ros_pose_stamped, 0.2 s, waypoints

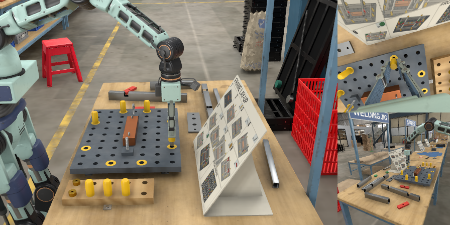R 643 -182 927, 0 0 -100, -1 -100 0, 23. Base. Camera 634 -1331 1523, 0 91 -42, 100 -1 -2
pose: {position: {x: 0.6431, y: -0.1817, z: 0.9270}, orientation: {x: -1.000, y: 0.003, z: -0.002, w: 0.001}}
gripper: {position: 0.0230}
base: {forward: 0.0000, left: 0.0000, turn_left: 0.000}

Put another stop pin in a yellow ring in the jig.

pose: {position: {x: 0.6431, y: -0.1817, z: 0.9250}, orientation: {x: -1.000, y: 0.002, z: -0.002, w: 0.000}}
gripper: {position: 0.0122}
base: {forward: -0.0001, left: 0.0002, turn_left: 0.000}
